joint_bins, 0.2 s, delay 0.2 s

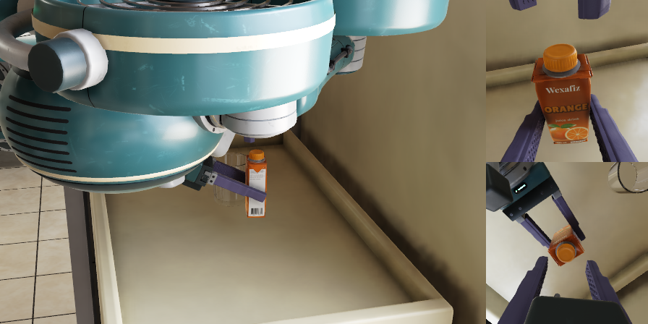R joints 93 3 -84 70 -90 97 159, 370 5 1216, 0 0 -100, 100 -4 0, 46. L joints 27 43 -62 110 -145 20 9, 370 5 1103, 53 -73 -42, -81 -59 0, 47. Torso joints 783. Camera -660 -596 1631, 79 49 -37, 52 -85 0

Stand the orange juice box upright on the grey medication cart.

123 128 125 127 125 123 127 141 128 128 128 128 128 128 128 130 128
